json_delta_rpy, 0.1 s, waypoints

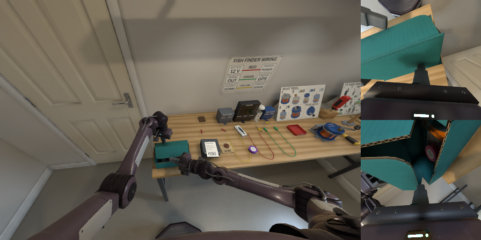R 478 0 128, 53 77 -34, -53 -1 -85, 0. L 604 42 137, 2 0 -100, 40 92 1, 0. Base. Camera 137 -11 783, 71 -8 -70, -12 -99 0

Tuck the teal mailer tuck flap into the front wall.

{"right": {"position": {"x": 11.0, "y": -1.8, "z": -2.9}, "rotation": {"roll": -0.1, "pitch": 0.2, "yaw": -0.8}}, "left": {"position": {"x": -3.0, "y": 0.5, "z": -5.1}, "rotation": {"roll": 0.6, "pitch": 0.0, "yaw": -0.2}}, "base": {"forward": 0.2, "left": 0.6, "turn_left": 0.0}}
